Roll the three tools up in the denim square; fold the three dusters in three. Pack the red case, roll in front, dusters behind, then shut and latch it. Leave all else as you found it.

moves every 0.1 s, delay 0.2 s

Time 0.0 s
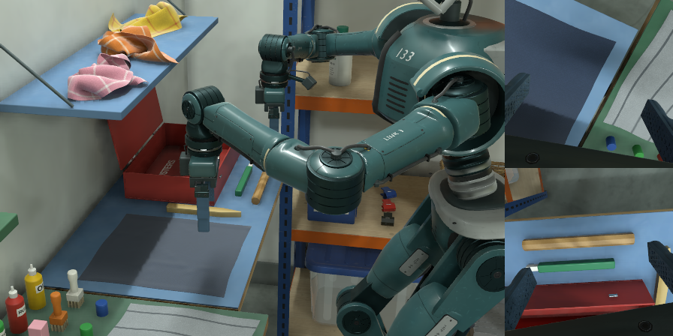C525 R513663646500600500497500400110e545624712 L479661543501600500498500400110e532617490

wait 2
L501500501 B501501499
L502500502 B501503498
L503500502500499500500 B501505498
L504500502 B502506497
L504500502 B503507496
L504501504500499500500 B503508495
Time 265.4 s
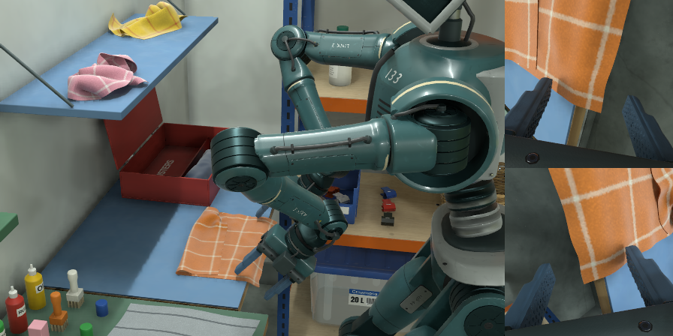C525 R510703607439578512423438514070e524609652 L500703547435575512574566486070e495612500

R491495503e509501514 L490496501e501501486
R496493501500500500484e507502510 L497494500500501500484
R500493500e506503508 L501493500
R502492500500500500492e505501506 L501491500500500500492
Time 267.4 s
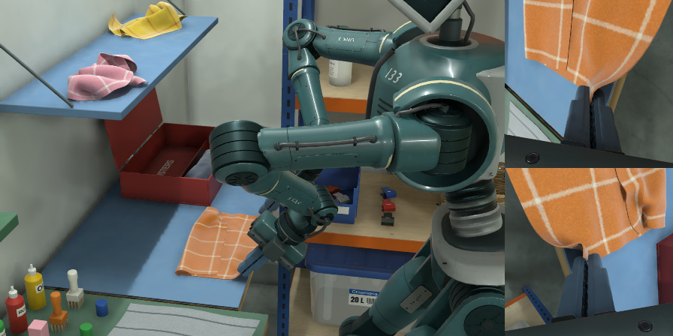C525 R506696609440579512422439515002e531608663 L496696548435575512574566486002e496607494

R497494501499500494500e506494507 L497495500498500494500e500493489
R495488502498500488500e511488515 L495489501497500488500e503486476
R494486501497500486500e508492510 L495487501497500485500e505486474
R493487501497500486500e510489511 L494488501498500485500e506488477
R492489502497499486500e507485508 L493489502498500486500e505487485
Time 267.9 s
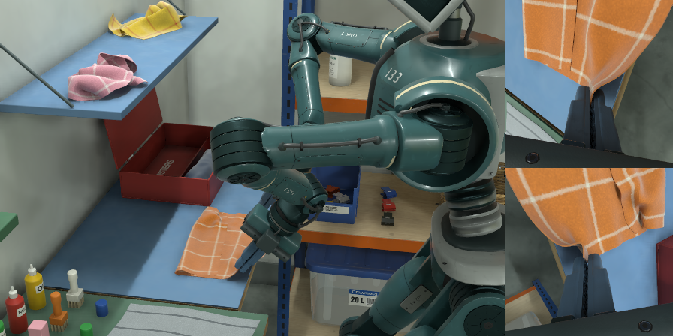C525 R504692609450586510416449516002e534606666 L494693548444583510581556485002e496604489

R492490503497499486500 L492491502497500486500e503484493
R491491502498500486500 L491492502497500486500e502483497
R489493502498501486500 L490493502497500486500
R487494503498500486500 L488494502497500486500
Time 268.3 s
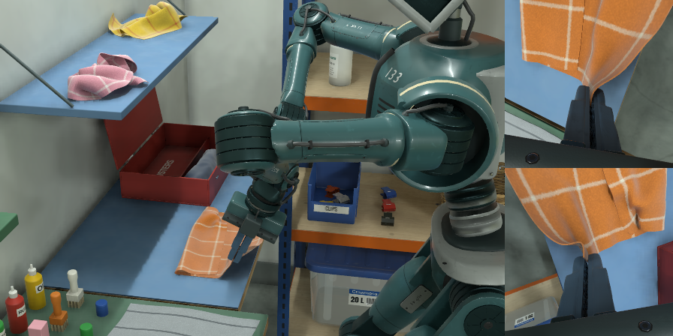C525 R501687610469595506407469517002e537600670 L491688548464593506591537483002e498598483

R486494503497500486500 L487494502498500486500
R486494503497500487500 L486494502498500486500
R486494503497500487500 L486495502497500486500
R486496503498500486500 L487497503497500486500
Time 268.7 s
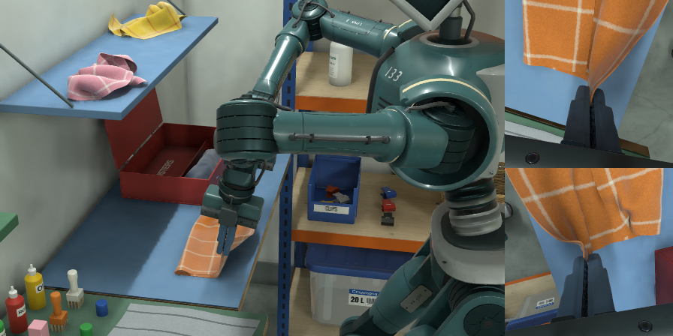C525 R495684611490599503402489518002e535596667 L486685549485599503597516482002e499594483

R485498503498500486500 L487499503497500486500
R485501503499500487500 L486501502497500487500
R485503503499500488500 L487503502497500488500
R485506503500499488500 L487505502497500488500
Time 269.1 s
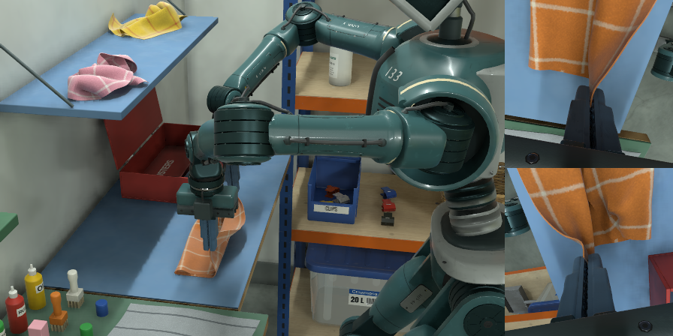C525 R488683613510599499402510518002e531598663 L480684551506600499598494482002e498596486

R486508503500499488500 L487508502498500488500
R485511503500499488500 L486511502498500488500
R485513503500500488500 L486513503497500489500
R485515502500500488500 L487514503497500489500
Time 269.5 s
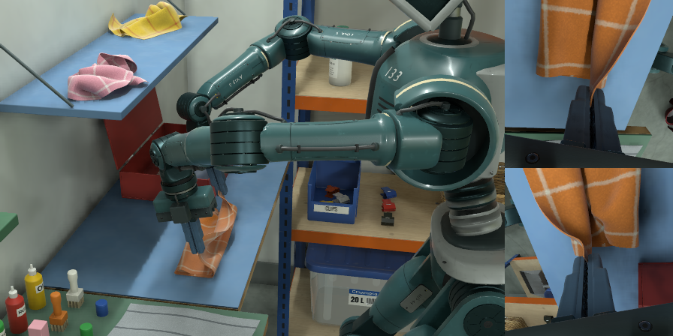C525 R482686614529596499406529517002e525604654 L474687551525597496595475482002e496603493

R486515502501499489500 L488514502498500490500
R491510501501499493500 L492510501499500493500
R496504501
hold
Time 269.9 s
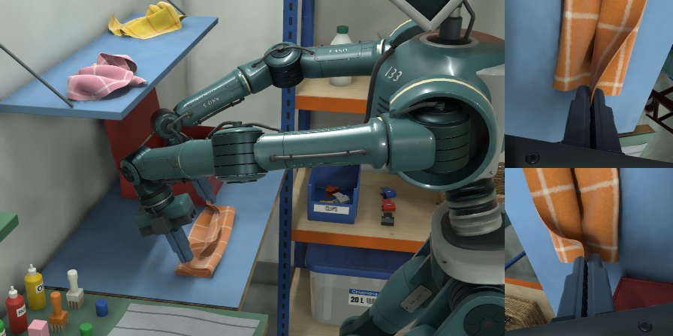C525 R476692614546589499412545516002e519615637 L469693553541591493590459483002e496613506

R500500501500501500500 L500500500
hold
hold
hold
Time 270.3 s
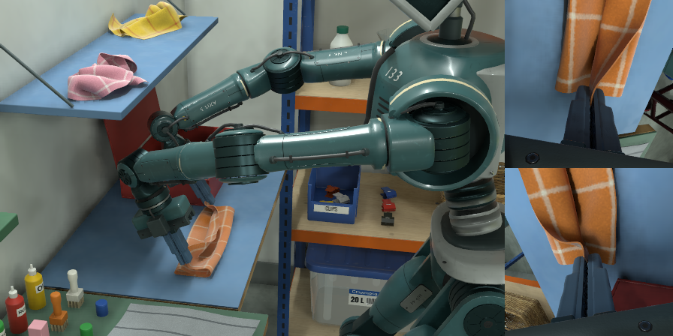C525 R476692615546589499413546517002e518617633 L468693553541591492589458483002e496615509

R499499502 L499499499499500498500
R499499503 L499498498499500496500
R499499503499500499500 L500498498499500496500
R500498503 L499498497499500497500
R500499503 L499498497499500496500
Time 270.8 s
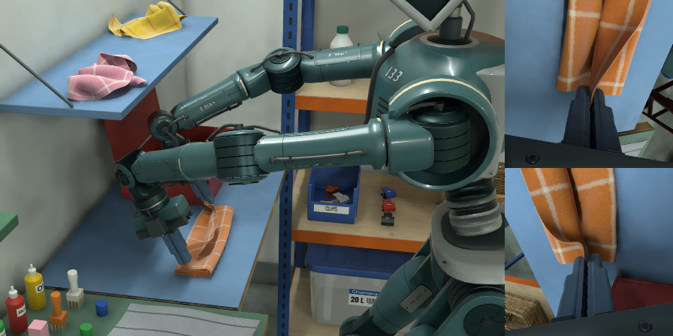C525 R476692615546589499413546517002e518618633 L468693552544589492588455483002e496616510

R499499504 L499498498499500496500
R500500502500500499500
L500500499
R500500500
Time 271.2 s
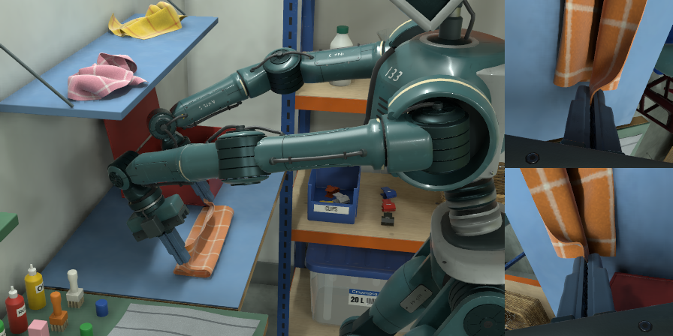C525 R475692617547588498413547516002e518618633 L468692551549587491585450484002e497618514

hold
hold
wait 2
R499501501500500501500 L498501500500500501500
R497502502500500502500 L496502500
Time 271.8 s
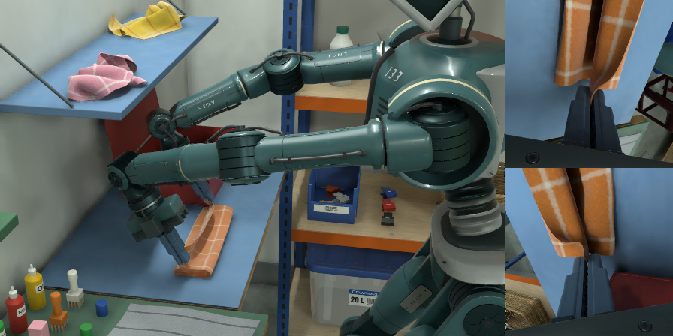C525 R475692617548588498413547516002e518618633 L468692551549587491585450484002e497618514

R496502502500500502500 L495503500500500502500
R496503502501500502500 L495503499500500503500
R496503502501500502500 L495503498
R496503503501500502500 L495502499501500502500
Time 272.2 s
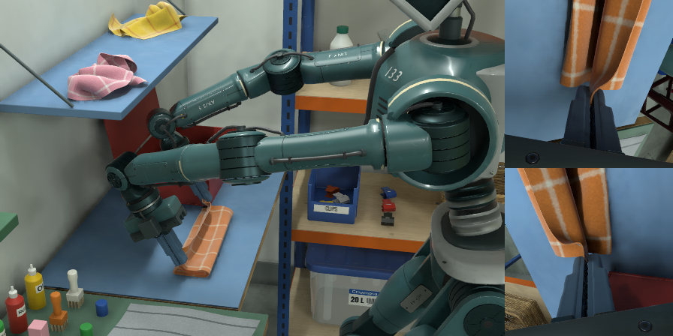C525 R474692618545589498412545516002e518618633 L466693551547588491586452484002e497618515

L497502500
hold
hold
hold
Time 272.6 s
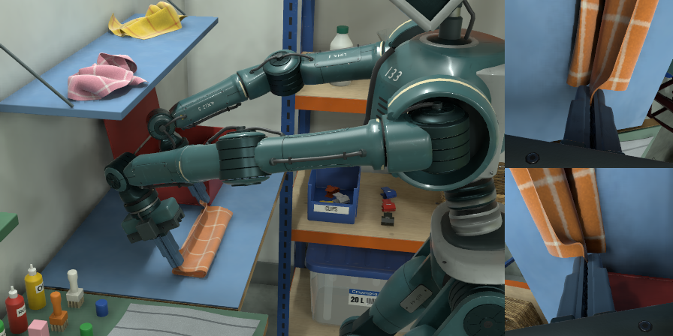C525 R473693618543590499411543517002e518619632 L464694551545589492588455484002e497618514

R504496499500500499500 L504497499499500498500
R508493498499500497500 L509494498499500496500
R509494498499500495500 L510494498499500496500
R509497498499500495500 L509496498499500495500
R508500498499500495500 L507499499499500495500
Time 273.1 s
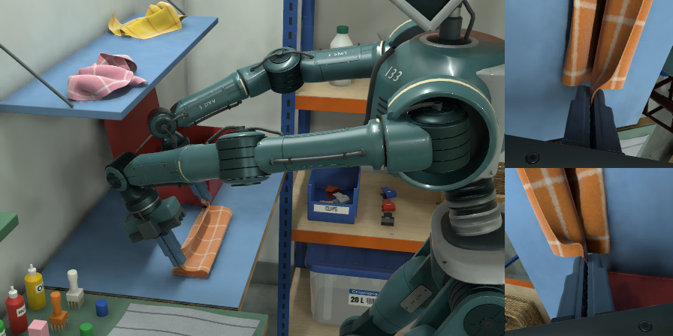C525 R474692618545589498412545517002e519617634 L466693551547588492586452484002e497618513

R507501499499500495500 L507502500499500496500
R506504498500499495500 L507505499499500497500
R506506498500500496500 L506507499499500497500
R504505499500500497500
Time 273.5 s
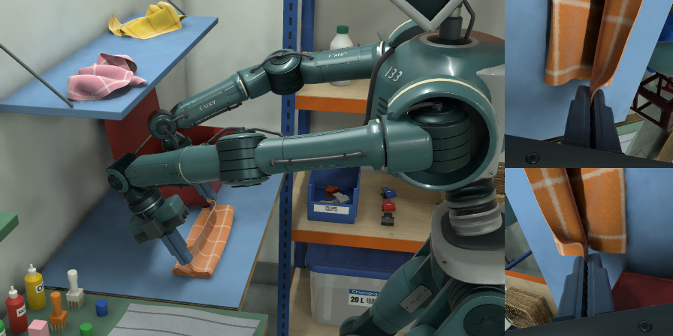C525 R478691617551586497416551516002e519619633 L469692550553585491583447485002e497619514

L501501500
hold
hold
hold
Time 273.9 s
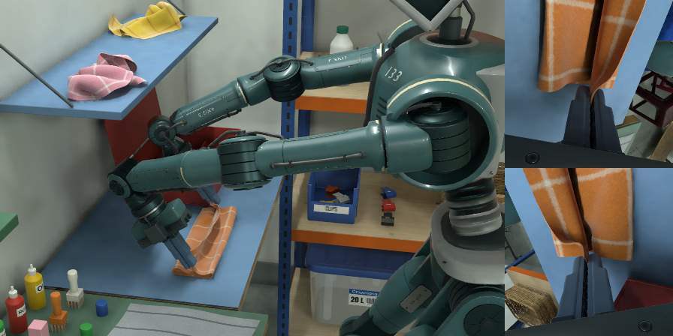C525 R479693617555583497418555516002e518621630 L471694550555583490582444485002e497620515

hold
R499500501
hold
hold
hold
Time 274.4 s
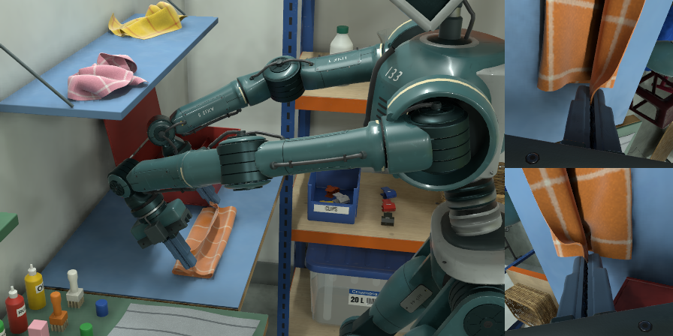C525 R479693617555583497418555516002e518621630 L471694550555583490582444485002e497620514

R498503500500500503500 L498504500500500501500
R496506501501500505500 L496507501500501502500
R494506502501500505500 L495507501500501503500
R494505501501500506500 L494506501501500504500
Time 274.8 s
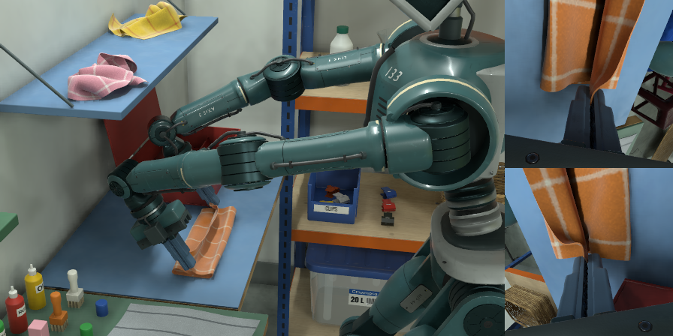C525 R479694617553585497416552516002e518621631 L470695550554584490582445485002e498621515

R493504501501500506500 L493505501501500504500
R493503502501500506500 L493503501501500504500
R492503502501500507500 L493503501501500505500
R491503502501500507500 L493502501501500505500
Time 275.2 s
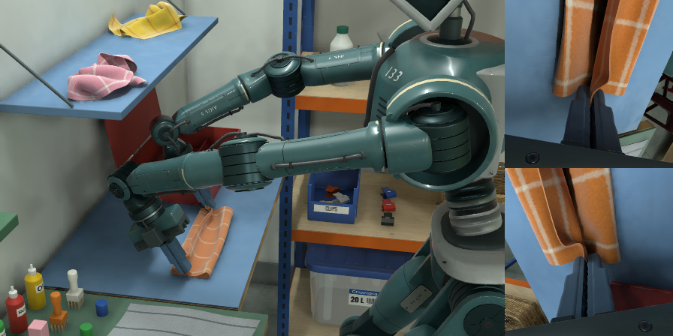C525 R476696617545589498412545516002e519620634 L468697551549587491585450484002e498621516

R494501501501500504500 L495502501
hold
hold
hold
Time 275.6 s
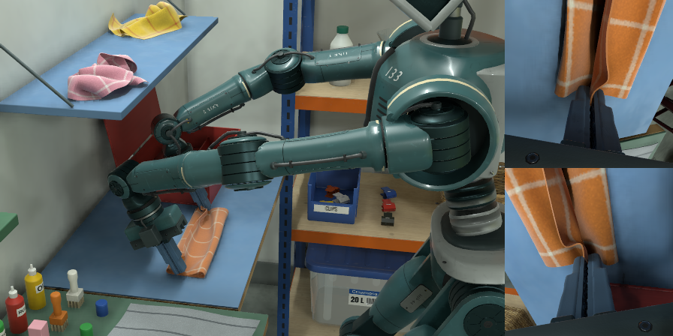C525 R473697618538592500409538517002e519619636 L465698551545589492588455484002e498621515

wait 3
R500500500500500500518 L500501500500500500518
R499499501 L499499500
R499497501 L499497500
R498495500500500501500 L498495501500500501500
R497495500501500503500 L497495501500500503500
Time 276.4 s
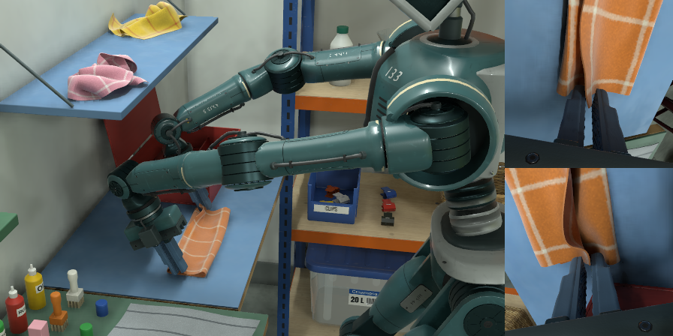C525 R473697618538592500409538517012e519618636 L465698551545589492588454484013e498621515

R494494501501500505500 L493494501501500506500
R491492501501500507500 L490492501502500509500
R491490501502500509500 L489490501503500511500
R492488501502500509505 L490488501503500511505
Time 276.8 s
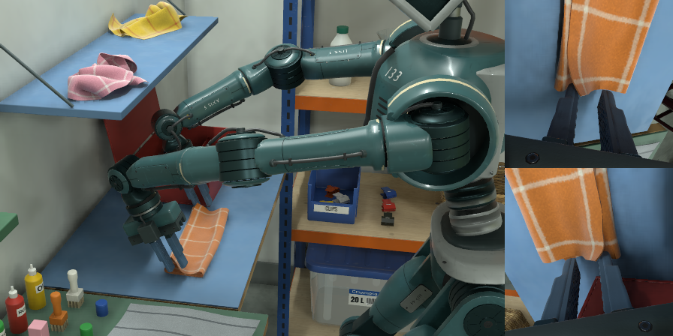C525 R471694618533594501407533517020e519615639 L463695552539592493590461483020e496616511

R496485499500500509500 L494484501502500510500
R500483496499500509510 L499481502502500509506e498476481
R504484494499501508500 L503483502502500509500
R506487493500501507504e507480513 L506486501502500509505
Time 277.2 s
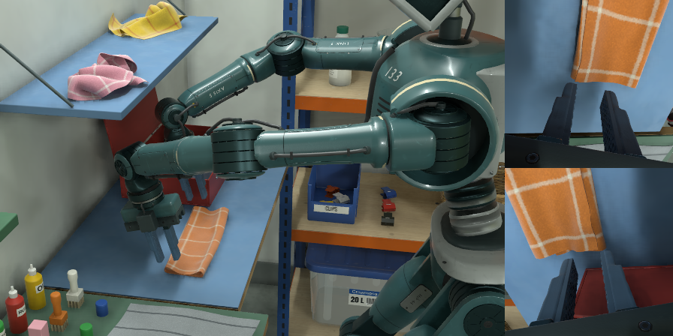C525 R468689618521598502404521518025e521609645 L460690552525597495595475482025e495610504

R507492493500500506500 L508492501501500507500
R510499493499500505505 L510499502501500506504
R513503492499500505500 L514502503501500506500
R515503491499500505505 L517502502501500505505
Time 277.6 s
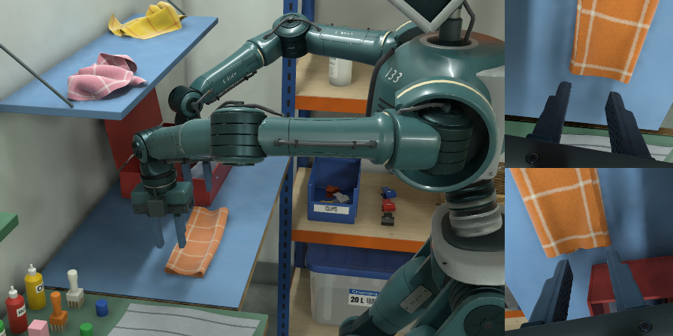C525 R470684615510600502402509518034e524602651 L462684552512599498598488482035e495601497

R518505489499500504500 L520505501501500505500
R518506489499500504500 L520507501501500505500
R512504493 L514505501501500503500
hold
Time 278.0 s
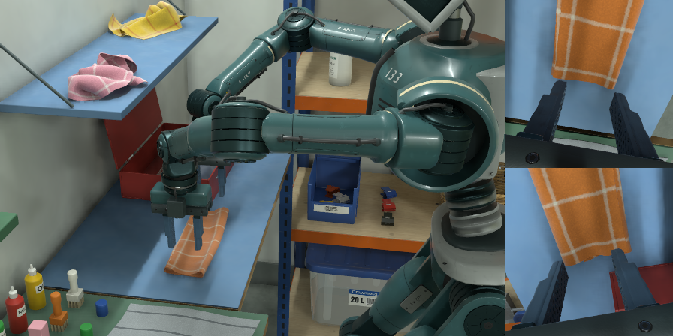C525 R477685611502600500402502518044e527599656 L469685553503600499598497482044e496598493

hold
hold
R503510500500499502497 L502509501501500502497
R505519500501498504496 L505519502501500504496
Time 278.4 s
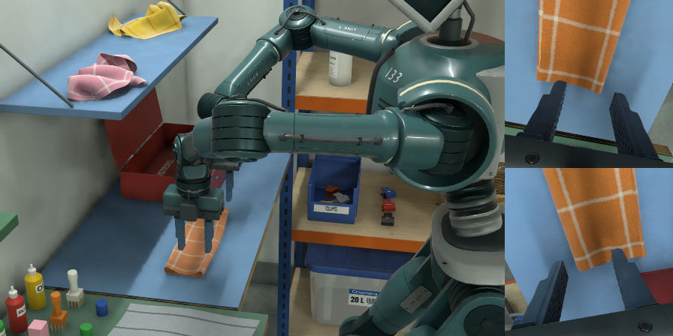C525 R480686609500600500402500518044e528599658 L473687554500600500598500482044e496597491

R505521501501498504500 L505521501501500504500
R504518500501498504500 L503518501501500504500
R502515500 L501515501
R500512500500499501500 L501513500500500501500
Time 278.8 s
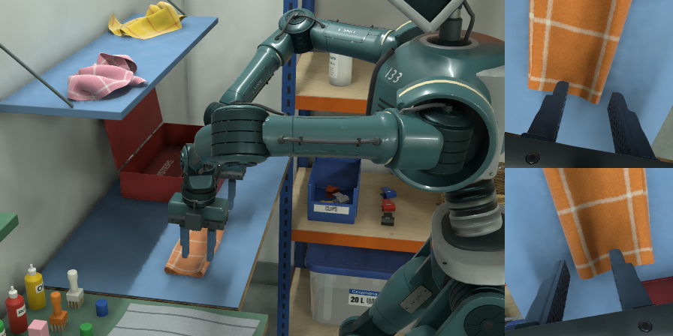C525 R481693609496600500401496516040e528601658 L474693554496600501598504482040e496599492

R500511501 L500511499
R501508500 L500508500
R500504500 L500504500
hold
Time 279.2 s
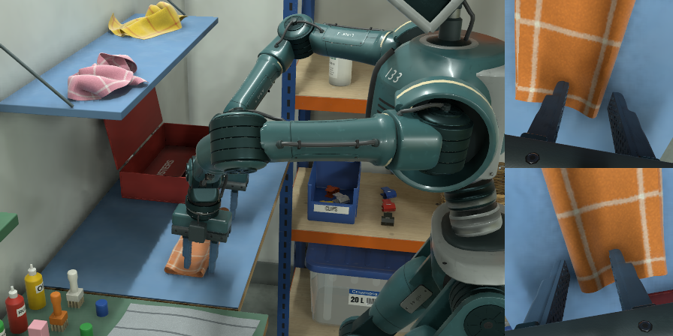C525 R482699610493600501401493514040e527604658 L474699554493600501598507482040e496602493

hold
R500500500500500500493 L500500500500500500494
hold
hold
